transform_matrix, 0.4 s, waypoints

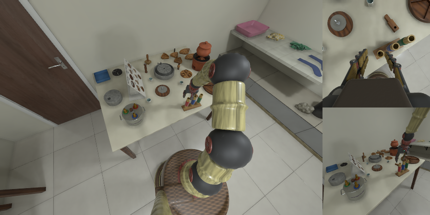R 663 -137 1007, 34 -7 -94, -20 -98 0, 57. Camera 48 182 1826, 53 -6 -85, -11 -99 0
matrix: 0.919 -0.202 0.340 0.663 -0.191 -0.979 -0.065 -0.137 0.346 -0.005 -0.938 1.007; gripper: 0.057

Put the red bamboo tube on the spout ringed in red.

matrix: 0.911 -0.231 0.341 0.665 -0.217 -0.973 -0.078 -0.153 0.350 -0.003 -0.937 1.001
